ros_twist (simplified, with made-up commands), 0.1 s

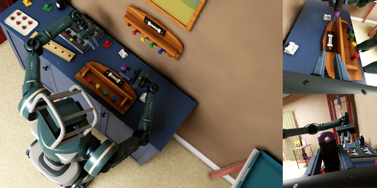R 525 34 206, -21 96 20, 98 21 2, 36. L 549 268 180, -8 -82 -57, -100 10 0, 20. Base. Camera -149 -333 1671, 39 12 -91, 61 -78 16

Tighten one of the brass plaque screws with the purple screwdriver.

right_twist: {linear: {x: 0.000, y: 0.000, z: 0.000}, angular: {x: 0.00, y: 0.00, z: 0.00}}
right_gripper: {position: 0.000}
left_twist: {linear: {x: 0.000, y: 0.000, z: 0.000}, angular: {x: 0.00, y: 0.00, z: 0.00}}
left_gripper: {position: 0.020}
cmd_vel: {linear: {x: 0.000, y: 0.000}, angular: {z: 0.00}}
